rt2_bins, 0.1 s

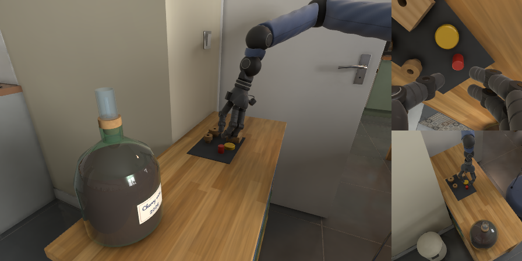R 690 -333 817, 28 18 -94, -52 85 1, 36, tips 0 -30 176, 15 28 178, -15 28 178. Base. Camera 624 461 1171, 21 -89 -41, -97 -23 0

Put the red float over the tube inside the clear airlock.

0 130 129 123 122 138 128 194 128 128 128 128 128 128 128 128 128 128 128 128
